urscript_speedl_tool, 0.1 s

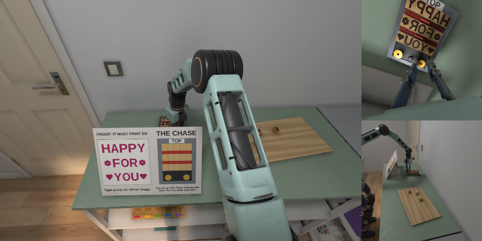R -15 701 606, 0 100 -1, 79 0 61, 32. Base. Camera 1566, 0 71 71, 100 0 0

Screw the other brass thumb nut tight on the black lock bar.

speedl(in_tool([0.000, 0.001, 0.014, 0.05, 0.01, -2.19]), a=5)
rq_move(197)
set_base([0.000, 0.000, 0.00])
